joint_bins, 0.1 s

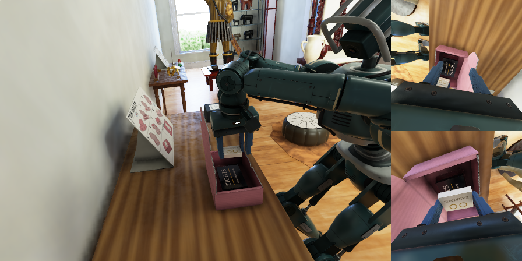R joints 109 26 -111 93 -64 60 -27, 483 -30 897, 3 33 -94, -100 7 0, 69. L joints 123 31 -114 72 -55 93 -54, 528 189 1038, -4 -10 -99, 100 -1 -4, 63. Torso joints 292. Base. Camera 659 684 1379, -6 -88 -47, -99 11 -8

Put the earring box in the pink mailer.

122 118 126 118 126 124 124 154 128 128 128 128 128 128 128 138 129 128 128 128
